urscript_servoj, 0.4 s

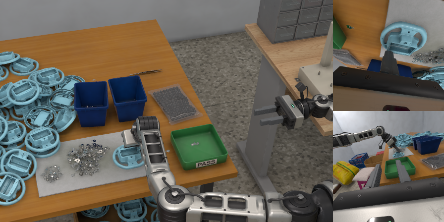R joints 63 24 -68 83 -34 37 -80, 487 102 135, 0 100 1, 100 0 1, 38. L joints 82 72 -82 78 84 -58 7, 560 486 50, 55 0 -84, 0 100 0, 0. Torso joints 218. Camera -650 806 1304, 71 -24 -66, -30 -95 3
servoj([1.0983, 0.4124, -1.1931, 1.4515, -0.5903, 0.6429, -1.3989]) # right
rq_move(168) # right
servoj([1.4353, 1.2548, -1.4236, 1.3661, 1.4602, -1.0083, 0.1236]) # left
rq_move(255) # left
set_torso([0.218])

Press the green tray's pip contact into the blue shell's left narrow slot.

servoj([1.1041, 0.4017, -1.1963, 1.4338, -0.5901, 0.6478, -1.3957]) # right
servoj([1.3849, 1.2278, -1.4518, 1.3221, 1.4740, -0.9803, 0.1049]) # left
set_torso([0.216])
